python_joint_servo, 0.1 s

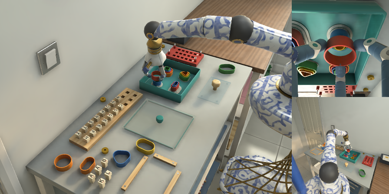R joints -42 64 -47 58 30 73 35, 629 174 68, 1 -22 -98, 88 -47 12, 46, tips 0 -32 146, 27 16 146, -26 15 146. Torso joints 560. Base. Camera 132 1190 864, 37 -68 -64, -87 -49 2
arm.servo_j([-0.741, 1.121, -0.814, 1.017, 0.522, 1.270, 0.607])
arm.gripper.move(0.046)
arm.move_thumb(0.000, -0.032, 0.146)
arm.move_index(0.027, 0.016, 0.146)
arm.move_middle(-0.026, 0.015, 0.146)
torso.move(0.560)
base.move(0.000, 0.000, 0.000)

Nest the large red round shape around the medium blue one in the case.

arm.servo_j([-0.737, 1.119, -0.811, 1.024, 0.524, 1.266, 0.601])
arm.gripper.move(0.031)
arm.move_thumb(0.000, -0.025, 0.144)
arm.move_index(0.017, 0.010, 0.143)
arm.move_middle(-0.016, 0.010, 0.143)
